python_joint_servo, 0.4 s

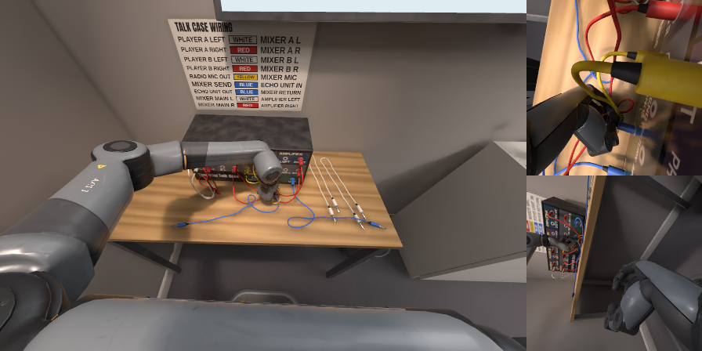R joints -53 23 -25 73 -28 68 128, 85 -146 737, 21 96 20, 87 -9 -48, 13, tips 17 26 108, 26 67 109, 6 44 75, -13 41 67. L joints 68 33 -84 81 -110 63 25, 539 -25 836, 58 -45 -68, 50 -47 73, 0, tips 14 -38 107, 24 -51 109, 6 -45 64, -14 -43 56. Torso joints 695. Base. Head 2 52. Camera 121 3 1443, 62 2 -79, 3 -100 0
right.servo_j([-0.920, 0.409, -0.438, 1.281, -0.491, 1.181, 2.242])
right.gripper.move(0.013)
right.move_thumb(0.017, 0.026, 0.108)
right.move_index(0.026, 0.067, 0.109)
right.move_middle(0.006, 0.044, 0.075)
right.move_ring(-0.013, 0.041, 0.067)
left.servo_j([1.189, 0.575, -1.464, 1.413, -1.923, 1.106, 0.445])
left.gripper.move(0.000)
left.move_thumb(0.014, -0.038, 0.107)
left.move_index(0.024, -0.051, 0.109)
left.move_middle(0.006, -0.045, 0.064)
left.move_ring(-0.014, -0.043, 0.056)
torso.move(0.695)
base.move(0.000, 0.000, 0.000)
head.move(0.034, 0.909)

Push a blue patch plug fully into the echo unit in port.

right.servo_j([-0.918, 0.410, -0.437, 1.284, -0.491, 1.175, 2.247])
right.move_thumb(0.018, 0.025, 0.108)
right.move_index(0.025, 0.066, 0.109)
right.move_ring(-0.013, 0.041, 0.066)
left.servo_j([1.187, 0.562, -1.453, 1.362, -1.913, 1.093, 0.411])
left.move_thumb(0.019, -0.049, 0.101)
left.move_index(0.023, -0.039, 0.102)
left.move_ring(-0.013, -0.043, 0.056)
base.move(0.000, 0.000, 0.001)
head.move(0.032, 0.909)
